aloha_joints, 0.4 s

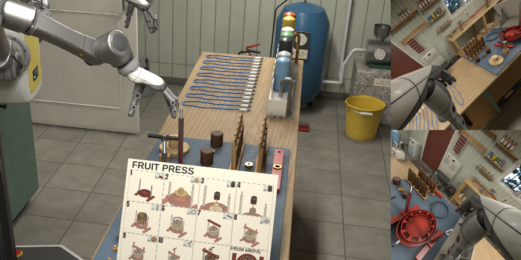R joints -6 133 -3 129 85 -29 57, 533 -418 366, 0 -1 -100, 100 0 0, 104, tips 9 -10 133, 25 112 135, 7 113 135, -11 113 131. L joints 55 116 -47 136 102 -45 18, 477 405 368, 0 -1 -100, -91 42 0, 104, tips 9 10 133, 25 -112 135, 6 -113 135, -11 -113 131. Torso joints 834. Base. Camera 542 -2024 1110, 7 89 -45, 100 -6 2
[0.954, 2.030, -0.819, 2.373, 1.774, -0.789, 0.322, 1.00, 0.009, 0.010, 0.133, 0.025, -0.112, 0.135, 0.006, -0.113, 0.135, -0.011, -0.113, 0.131, -0.112, 2.330, -0.050, 2.250, 1.483, -0.503, 0.993, 1.00, 0.009, -0.010, 0.133, 0.025, 0.112, 0.135, 0.007, 0.113, 0.135, -0.011, 0.113, 0.131, 0.834, 0.000, 0.000, 0.000]

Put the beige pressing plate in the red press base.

[0.955, 2.027, -0.816, 2.376, 1.770, -0.794, 0.329, 1.00, 0.009, 0.010, 0.133, 0.025, -0.112, 0.135, 0.006, -0.113, 0.135, -0.011, -0.113, 0.131, -0.109, 2.326, -0.055, 2.249, 1.486, -0.502, 0.987, 1.00, 0.009, -0.010, 0.133, 0.025, 0.112, 0.135, 0.007, 0.113, 0.135, -0.011, 0.113, 0.131, 0.834, 0.039, -0.078, -0.102]
